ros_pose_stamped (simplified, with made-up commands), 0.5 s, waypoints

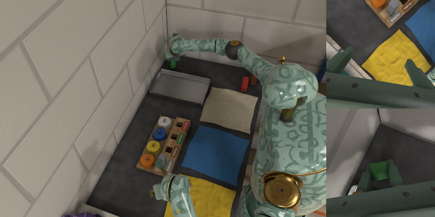R 664 -593 862, 28 -44 -85, -85 -53 -1, 28. L 460 251 1009, 22 -37 -90, -87 -50 0, 110. Base. Camera 310 679 1987, 21 -61 -77, -96 -26 -5
right_pose: {position: {x: 0.6643, y: -0.5926, z: 0.8624}, orientation: {x: 0.841, y: -0.467, z: 0.240, w: 0.128}}
right_gripper: {position: 0.0278}
left_pose: {position: {x: 0.4598, y: 0.2512, z: 1.0089}, orientation: {x: 0.843, y: -0.489, z: 0.194, w: 0.109}}
left_gripper: {position: 0.1100}
base: {forward: 0.0000, left: 0.0000, turn_left: 0.000}

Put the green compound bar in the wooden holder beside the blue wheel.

right_pose: {position: {x: 0.6510, y: -0.5708, z: 0.9394}, orientation: {x: 0.849, y: -0.453, z: 0.241, w: 0.128}}
right_gripper: {position: 0.0240}
left_pose: {position: {x: 0.4597, y: 0.2513, z: 1.0088}, orientation: {x: 0.843, y: -0.489, z: 0.194, w: 0.110}}
